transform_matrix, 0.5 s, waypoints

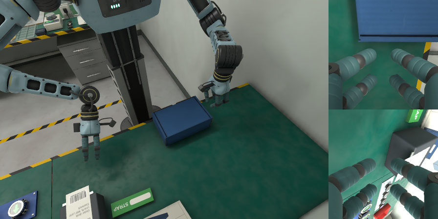R 375 -362 106, 59 -43 -68, 76 4 64, 16, tips 19 -16 131, 19 17 131, -19 17 131, -19 -16 131. L 466 161 137, 0 0 -100, -99 16 0, 16, tips 19 16 131, 19 -16 131, -19 -16 131, -19 16 131. Base. Camera 724 -239 659, -53 31 -79, 56 83 -5
right matrix: 0.253 0.765 0.592 0.375 0.900 0.039 -0.435 -0.362 -0.356 0.643 -0.678 0.106; gripper: 0.016; thumb: 0.019 -0.016 0.131; index: 0.019 0.017 0.131; middle: -0.019 0.017 0.131; ring: -0.019 -0.016 0.131
left matrix: -0.164 -0.986 -0.001 0.466 -0.986 0.164 -0.002 0.161 0.002 0.001 -1.000 0.137; gripper: 0.016; thumb: 0.019 0.016 0.131; index: 0.019 -0.016 0.131; middle: -0.019 -0.016 0.131; ring: -0.019 0.016 0.131
base: 0.000 0.000 0.000

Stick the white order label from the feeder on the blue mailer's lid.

right matrix: 0.187 0.341 0.921 0.396 0.982 -0.059 -0.177 -0.440 -0.006 0.938 -0.346 0.100; gripper: 0.017
left matrix: -0.164 -0.986 0.000 0.465 -0.986 0.164 0.000 0.159 0.000 0.000 -1.000 0.137; gripper: 0.017; thumb: 0.019 0.017 0.131; index: 0.019 -0.017 0.132; ring: -0.019 0.017 0.132
